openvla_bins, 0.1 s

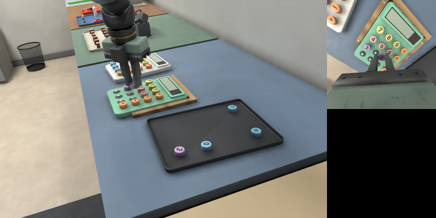R -82 -74 753, 13 82 56, 89 16 -43, 19. Camera 369, -10 -86 -51

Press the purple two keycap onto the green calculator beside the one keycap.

125 128 131 128 128 128 1
